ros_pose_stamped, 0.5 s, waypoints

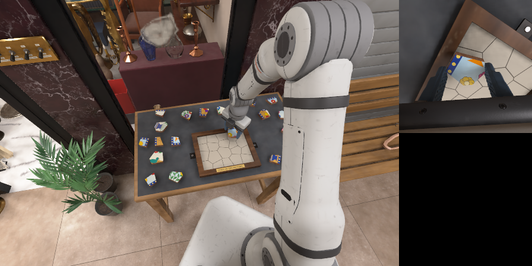R 462 253 57, 2 -1 -100, -30 -95 0, 55. Base. Head 26 57. Camera -13 181 739, 49 24 -84, 44 -90 0
pose: {position: {x: 0.4621, y: 0.2526, z: 0.0566}, orientation: {x: 0.988, y: -0.154, z: 0.009, w: 0.002}}
gripper: {position: 0.0553}
base: {forward: 0.0000, left: 0.0000, turn_left: 0.000}
head: {pan: 0.460, tilt: 0.988}

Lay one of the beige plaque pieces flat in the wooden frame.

pose: {position: {x: 0.4627, y: 0.2499, z: 0.0508}, orientation: {x: 0.988, y: -0.153, z: 0.008, w: 0.002}}
gripper: {position: 0.0503}
base: {forward: 0.0006, left: 0.0000, turn_left: 0.000}
head: {pan: 0.457, tilt: 0.988}
